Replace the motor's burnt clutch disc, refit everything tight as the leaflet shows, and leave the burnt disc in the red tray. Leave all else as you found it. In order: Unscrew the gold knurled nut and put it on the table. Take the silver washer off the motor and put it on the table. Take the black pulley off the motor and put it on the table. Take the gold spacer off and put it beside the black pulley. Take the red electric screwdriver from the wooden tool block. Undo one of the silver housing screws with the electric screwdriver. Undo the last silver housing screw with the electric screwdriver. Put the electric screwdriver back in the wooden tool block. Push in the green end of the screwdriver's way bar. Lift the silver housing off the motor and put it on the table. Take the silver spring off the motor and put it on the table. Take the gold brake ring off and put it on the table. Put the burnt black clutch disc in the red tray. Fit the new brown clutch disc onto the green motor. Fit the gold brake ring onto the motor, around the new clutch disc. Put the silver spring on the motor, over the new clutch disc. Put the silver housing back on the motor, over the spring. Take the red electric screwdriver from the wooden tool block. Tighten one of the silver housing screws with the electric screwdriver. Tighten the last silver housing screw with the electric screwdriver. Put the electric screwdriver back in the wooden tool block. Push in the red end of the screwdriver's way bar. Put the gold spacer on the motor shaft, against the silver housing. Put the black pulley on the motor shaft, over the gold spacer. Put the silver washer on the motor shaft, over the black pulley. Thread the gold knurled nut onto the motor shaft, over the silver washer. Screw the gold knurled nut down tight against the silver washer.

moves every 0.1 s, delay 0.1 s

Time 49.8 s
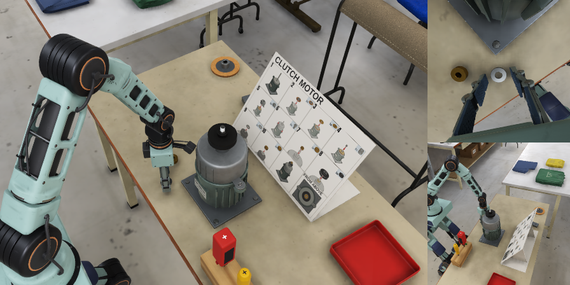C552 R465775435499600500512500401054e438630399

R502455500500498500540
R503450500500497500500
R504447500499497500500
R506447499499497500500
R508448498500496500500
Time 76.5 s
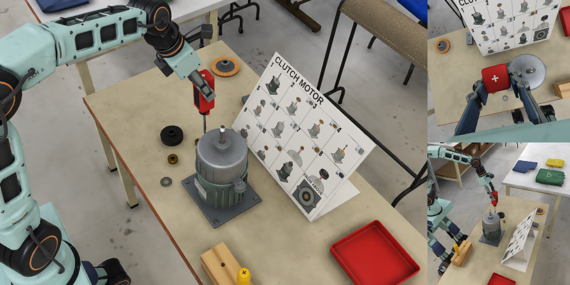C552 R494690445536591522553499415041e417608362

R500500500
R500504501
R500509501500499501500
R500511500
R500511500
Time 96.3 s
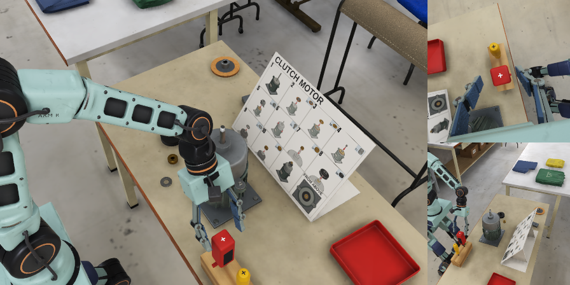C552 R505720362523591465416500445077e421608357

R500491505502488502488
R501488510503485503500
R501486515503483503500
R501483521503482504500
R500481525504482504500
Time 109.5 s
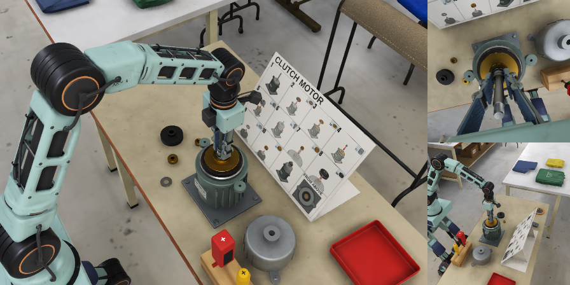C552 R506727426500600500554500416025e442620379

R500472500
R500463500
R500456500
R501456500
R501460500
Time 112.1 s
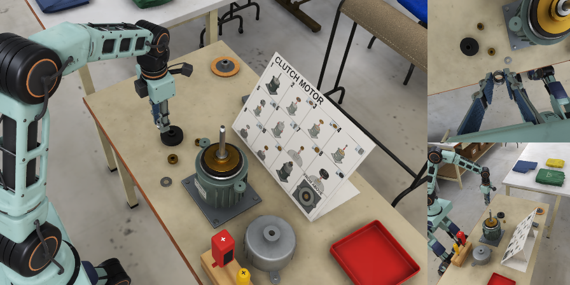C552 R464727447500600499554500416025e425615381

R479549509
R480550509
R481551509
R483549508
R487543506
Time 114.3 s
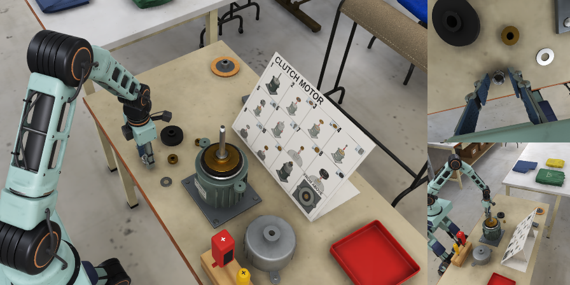C552 R448775455500600500553500415044e429634408

R502460499500500500524
R505452498
R508449496
R512450494
R516450492
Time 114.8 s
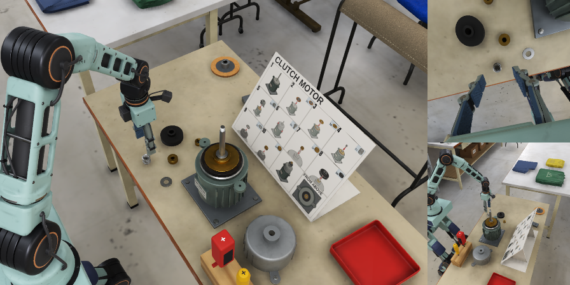C552 R451751454500600500553500415068e426623395

R520451491499499500500
R522453490
R524456489
R527456488
R529458487
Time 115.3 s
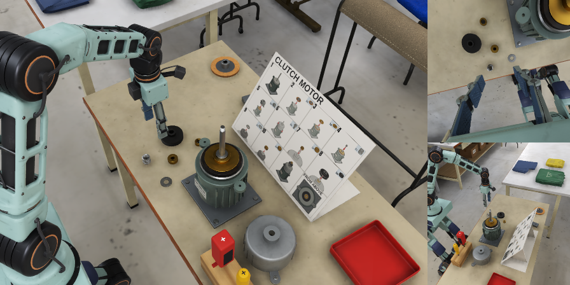C552 R462725448500600500554500416068e424615381

R531460486
R533462485
R535464484
R536466483
R538469482
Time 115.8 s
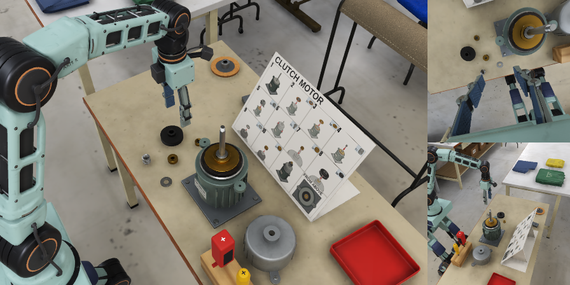C552 R480704440500600500554500416068e426612374

R541474481
R542480481
R540491482
R534503485
R524517489
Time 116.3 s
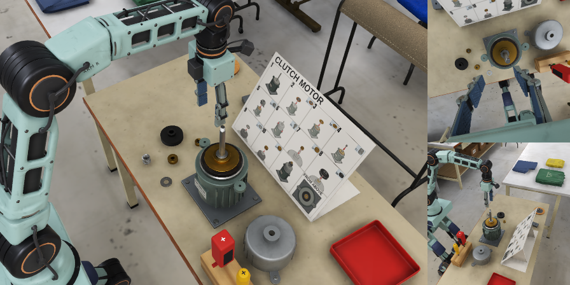C552 R501693429499600500554500416068e433614373

R515528493
R506541496
R502549499
R500552501
R499550500
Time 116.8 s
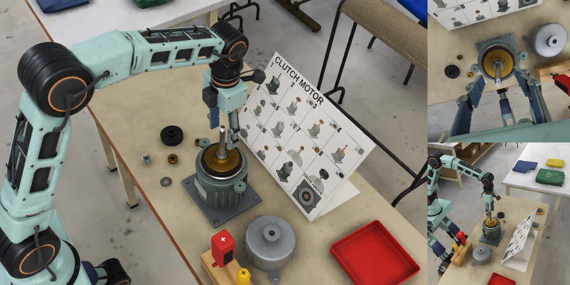C552 R507714426499600499554500416068e439617376

R499540500
R500530500
R500520500
R500512500
R500505500
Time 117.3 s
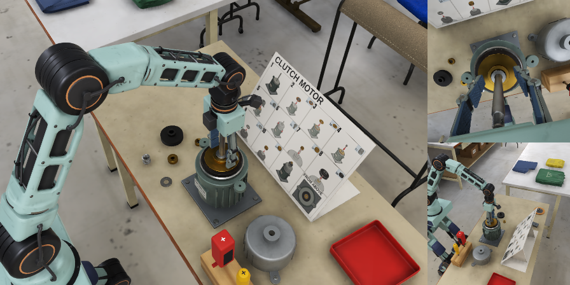C552 R506732426500600499554500416068e443621381

hold
hold
R500500500500500500468
hold
hold
hold
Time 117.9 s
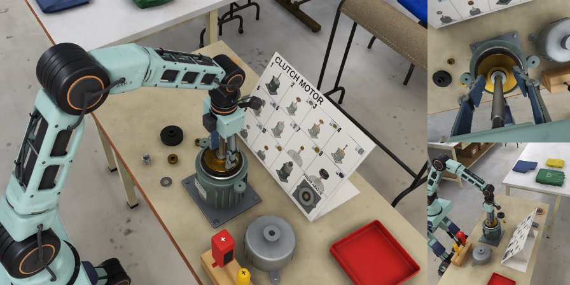C552 R507732426500600499554500416059e443621381

hold
hold
R500498500
R500493500
R500485500
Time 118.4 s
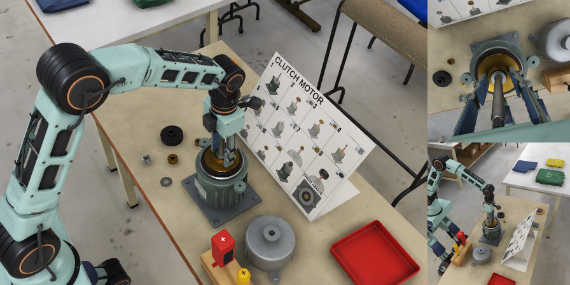C552 R507732426500600499554500416047e443621381

R500472500
R500459500
R500451500
R500449500
R500451500
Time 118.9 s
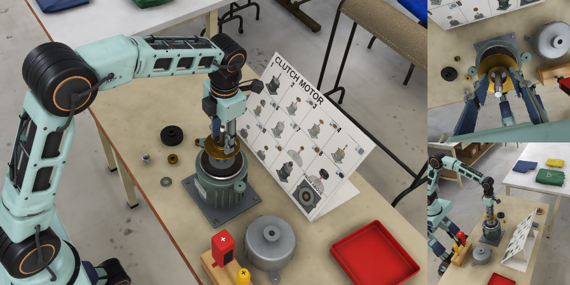C552 R507715426500600499554500416047e439618377

R500456500
R500468500
R500480500
R500491500
hold
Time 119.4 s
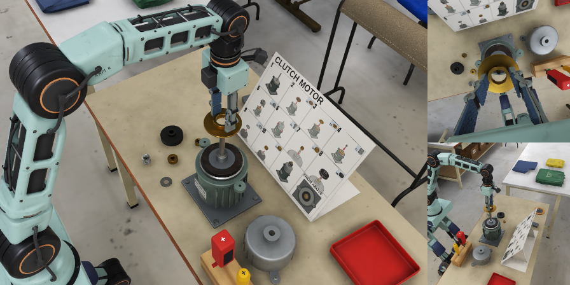C552 R506695426500600499554500416047e437616374

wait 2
R500499500
R497498502
R493497506
R484496514
R473496523
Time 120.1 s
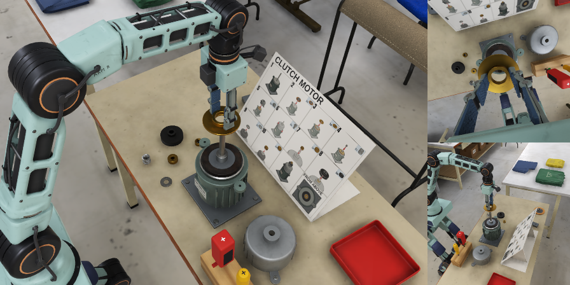C552 R505695428500600499553500415047e436616374

R465499529
R461504533
R461510533
R461516533
R463521532
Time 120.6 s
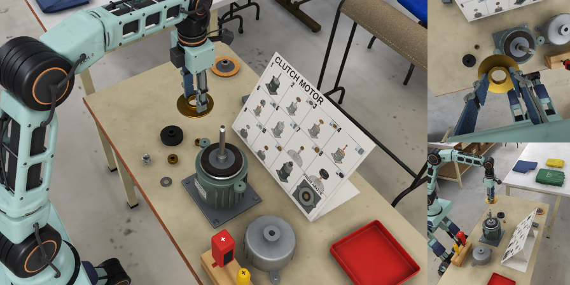C552 R487696444500600499554499416047e430615378

R465525530
R466529528
R468532526
R469535526
R471537525
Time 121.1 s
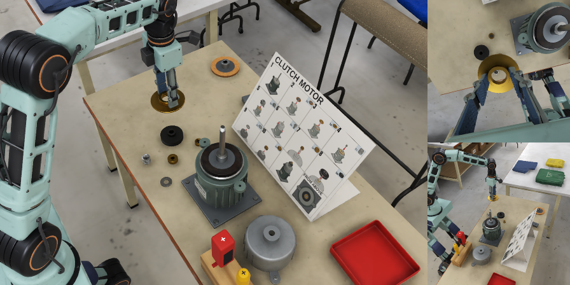C552 R468711460500600499554499416047e428618386

R473539522e494512522
R475540521
R476541521
R477543520
R478544518
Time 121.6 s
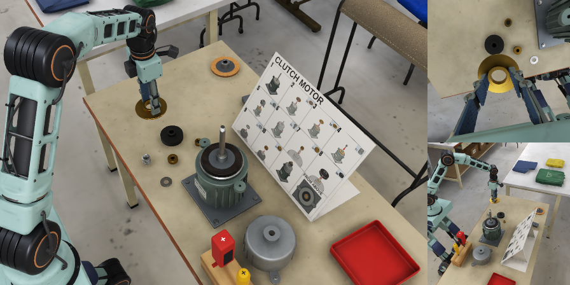C552 R454733473500600499554499416047e425626399

R479545517501500500500
R482545516
R483545515
R486541511
R490534507
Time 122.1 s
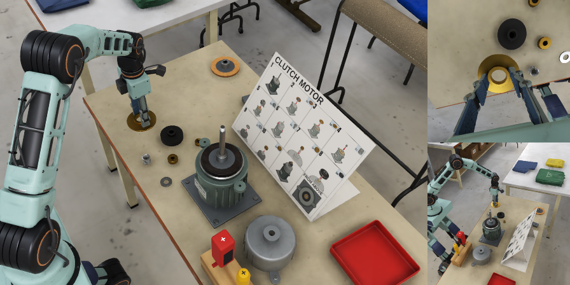C552 R443759482500600499554499416047e424638413

R496526504
R499521502
R500518500
R500513499
R500507499
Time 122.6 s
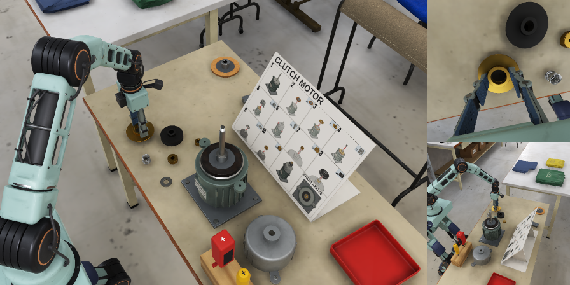C552 R440774485500600500554500416047e424647420

hold
R500502500500500500519
hold
hold
hold
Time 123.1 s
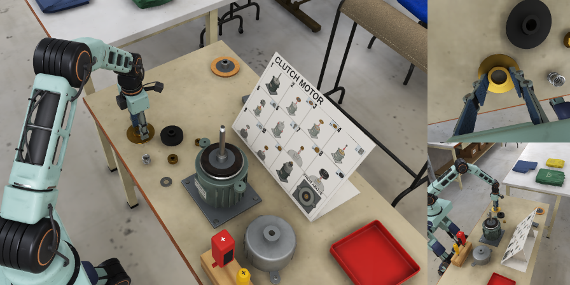C552 R440776485500600500554500416059e424648421

hold
hold
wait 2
R500494500
R501487499500501500500
R503481498501503498500
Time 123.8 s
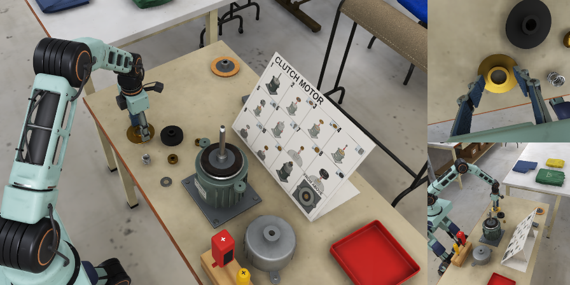C552 R440775484500600500554500416067e424647420

R505477496502505497486
R511467491502507496500
R518458485502508495500
R522454481502508495500
R523455479502507496500
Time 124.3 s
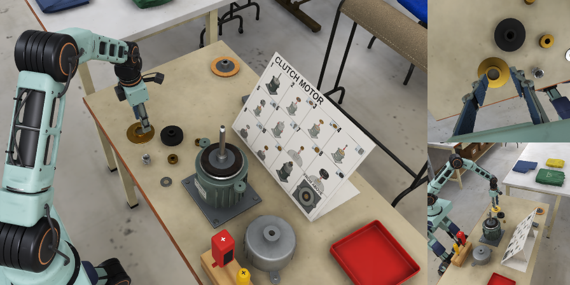C552 R445759480507600503545500410053e420635411

R525456479501506496500
R526456478501505496500
R526456478501505496500
R527457476500506497500
R527458477500506497500
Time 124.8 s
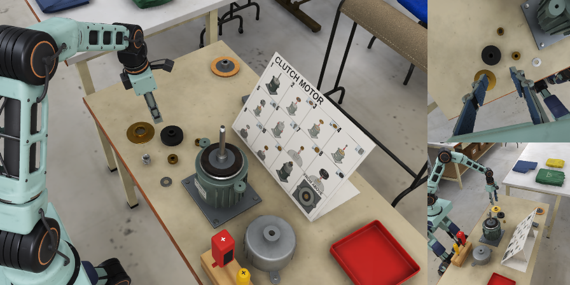C552 R459734468515599506534501406053e418621394

R528459476500505496500
R528459475500505496500
R530460475500505496500
R530461475500505496500
R530462474500506496500
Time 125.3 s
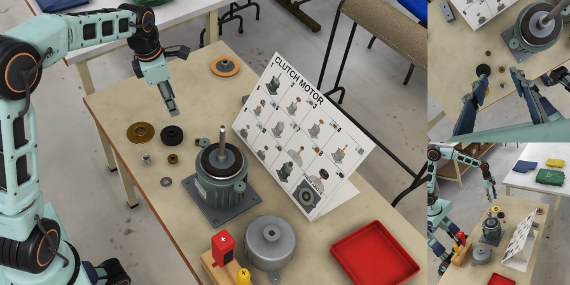C552 R474712454521598506524500403053e418613379

R532463472500506496500
R533465471500507495500
R535470470501508494500
R535476470501508494500
R532488473500508494500
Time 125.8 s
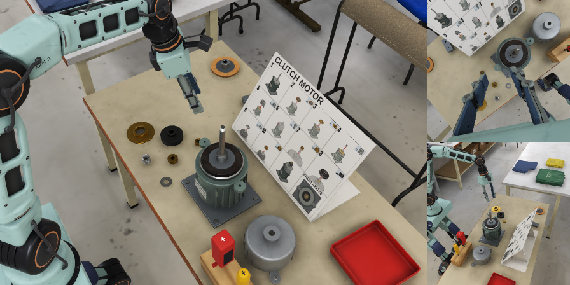C552 R491692439530595504512500401053e417609367

R527502477499508494500
R520520483500508494500
R513535488500508494500
R507546494500506496500
R502553499500503498500
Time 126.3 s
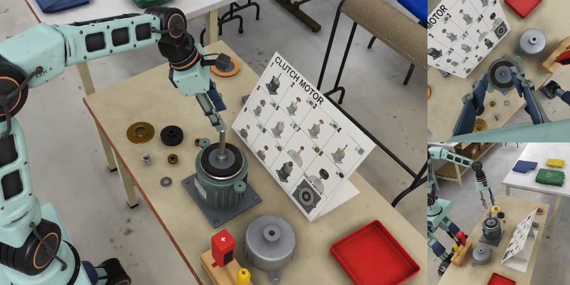C552 R505697427540592499497500400053e418609366

R500556500
R499553500
R499545500
R499535500
R499523500
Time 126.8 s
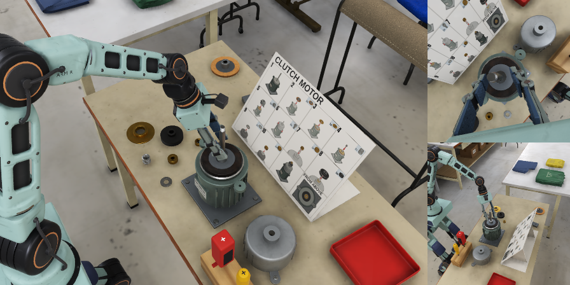C552 R505725426542591497494500400053e422613378

R500513499
R500506499
hold
hold
R500499500500500500468
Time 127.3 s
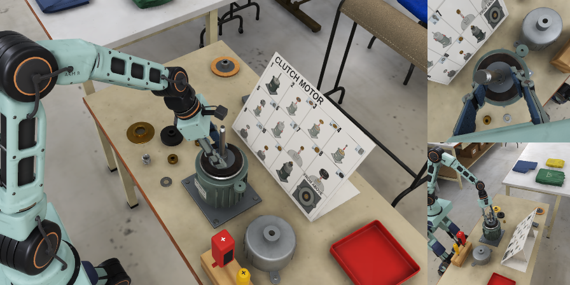C552 R505732426542591498494500400053e424615381

hold
hold
hold
hold
hold
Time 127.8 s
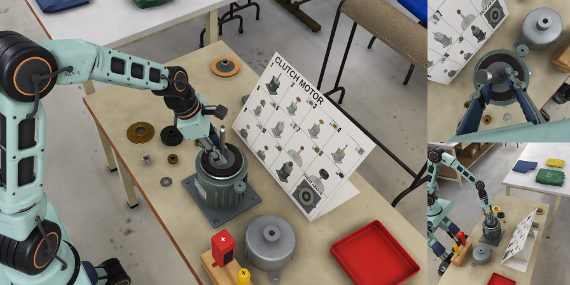C552 R505732426542591498494500400031e424615381

R500499500
R500494500
R500484500
R500469500
R500457500
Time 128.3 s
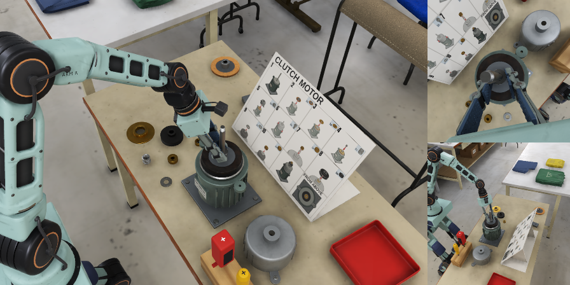C552 R505728426542591498494500400031e423614379

R500449500
R499446500
R499448500
R500454500
R500466500
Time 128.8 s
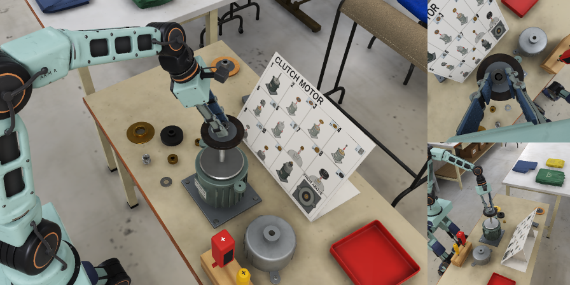C552 R505700426542591498494500400031e418610368

R500479500
R500490501
hold
hold
hold
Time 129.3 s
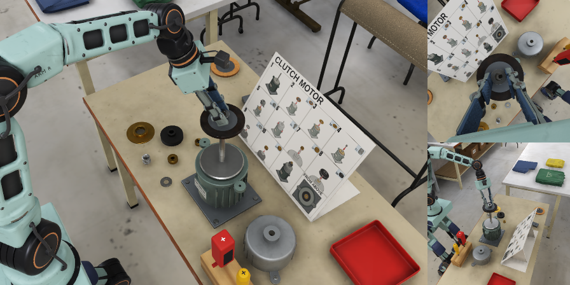C552 R505692427542591497494500400031e417609365

R506498496
R514496491500499499500
R527496485
R537498480500498500500
R544505476500498500500
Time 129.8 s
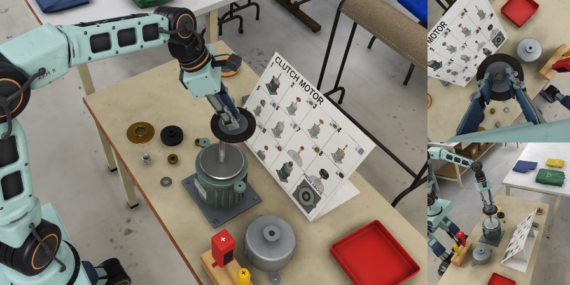C552 R513691422542591498495500400031e419609365

R547510474500498499500
R546514474500498499500
R546518475e523509514
R545522476500499499500e526511514
R543523477500498499500e529512510
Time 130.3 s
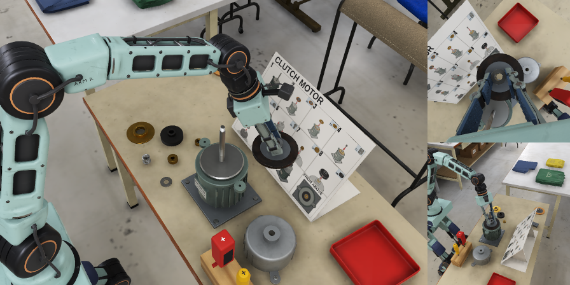C552 R538699407542591499499499400031e430613371

R542525475500498499500
R541526477
R541528478500498499500
R540530478
R539530478501499499500
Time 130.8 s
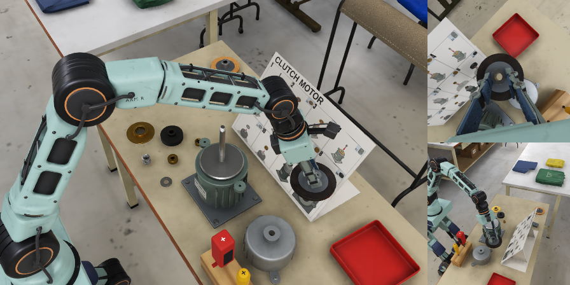C552 R561714394542591500502499400031e448621375

R539530479501498499500
R539532479
R538533480500498499500
R537533481
R536534480500499499500
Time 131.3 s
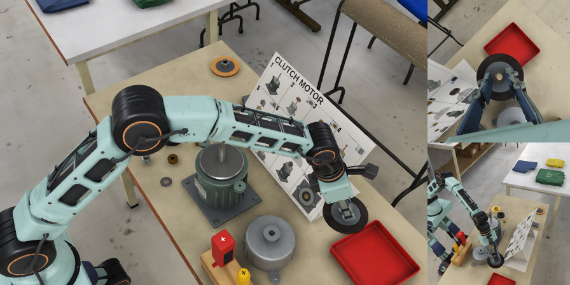C552 R582732382542591502505499400031e469636372

R536536481501498499500
R535536481501498499500
R533535483501498499500
R529532486500497499500
R520525490500497499500
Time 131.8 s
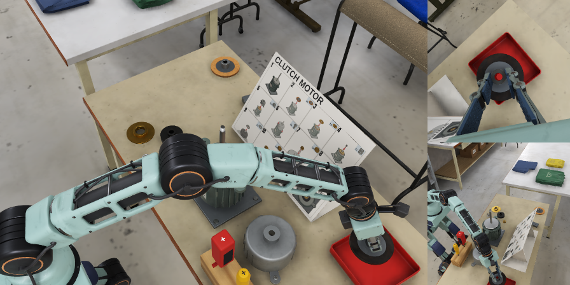C552 R601752371541591503509500400031e487658364

R510516495
R504506499
hold
hold
hold
R500504502500499500500
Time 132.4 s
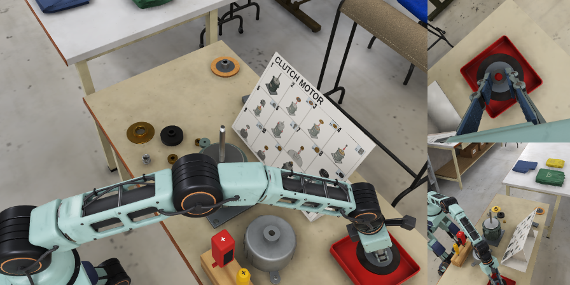C552 R605759369542591504511500401031e492669361

R499510503
R499520503
R500525502
R500522500
R499517499
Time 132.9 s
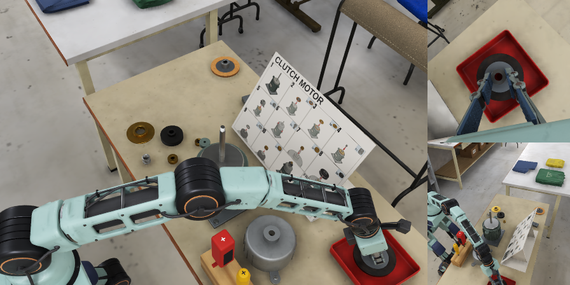C552 R605767370542591505512500401031e493674361

R500510500
R500508500
R500503500
R499502500500500500519
hold
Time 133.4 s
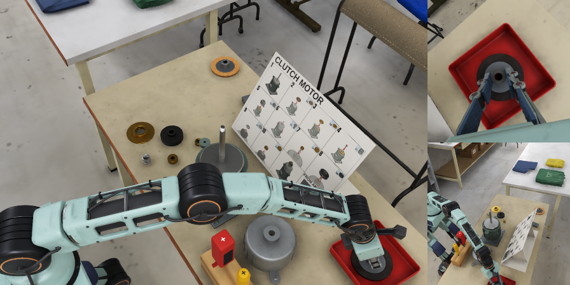C552 R605772370542591504512499401031e494677361

R500501500
hold
hold
hold
R500493500
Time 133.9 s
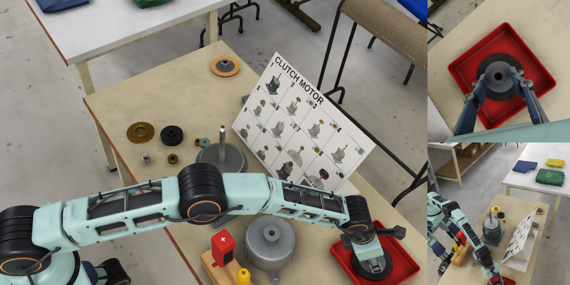C552 R605773370542591504512499401050e494677361

R500484500
R500469500500499500500
R500457500500498500500
R500448501501497499500
R499446502501496500500
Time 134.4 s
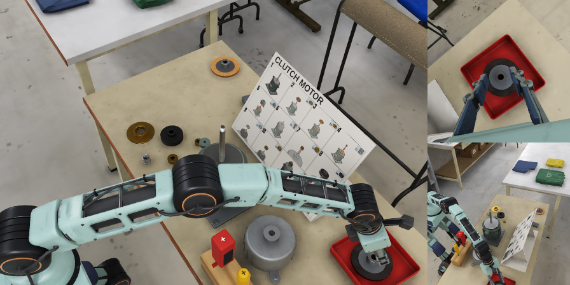C552 R605758370542590506514500401050e492670361

R497445503500496500500
R495447505500495499500
R493447510500494499500
R489448513500494499500
R484454521500494499500
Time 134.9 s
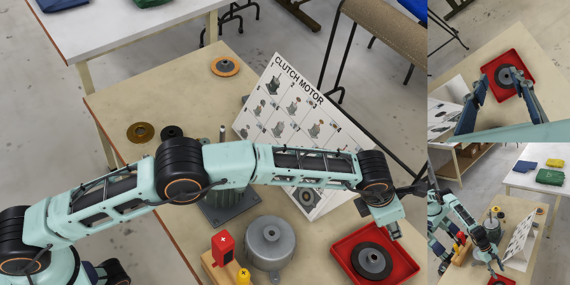C552 R603728373543590510523500403050e486655359

R479458528500494499500
R475465534500493500500
R473472537501494500500
R471478541501494499500
R469482543500494499500
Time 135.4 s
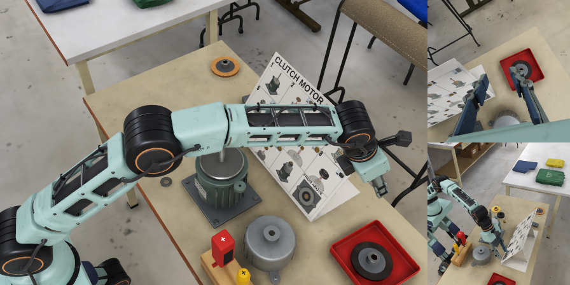C552 R590708391544588516534500406050e475639363

R469486544500495500500
R470489545500495500500
R470491546500495500500
R470492546501495500500
R470494546501496500500
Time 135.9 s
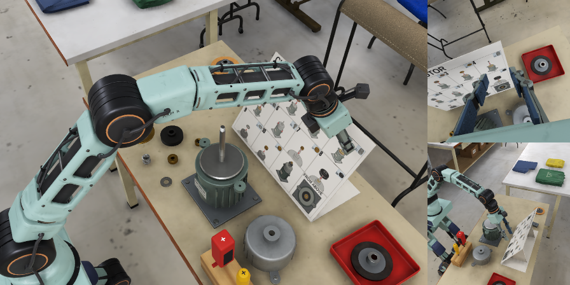C552 R574701415543588520543499410050e462629371

R471495546500496499500
R471497548500495499500
R471497547501495500500
R473498547501496500500
R473498548501496499500
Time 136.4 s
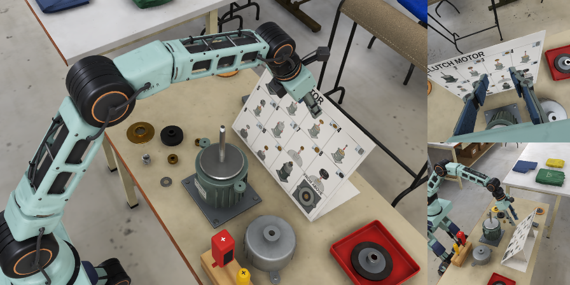C552 R558699441543587525550500414050e454626379

R473500549501495499500
R473500548501495500500
R474501548500496500500
R474501549500495499500
R475502550501495499500
